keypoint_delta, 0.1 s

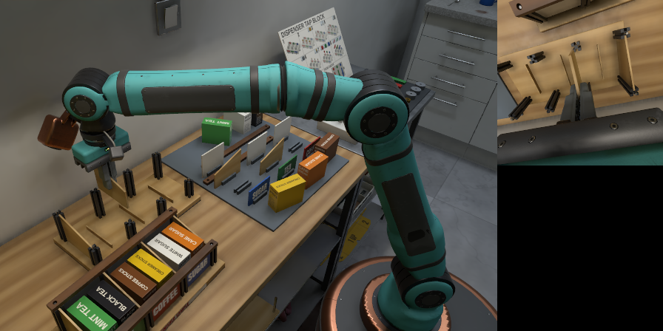R -284 617 705, 1 100 1, -62 1 -78, 3. Camera 780, 3 62 79, 100 -5 0

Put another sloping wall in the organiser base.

R495499497495501497502500503
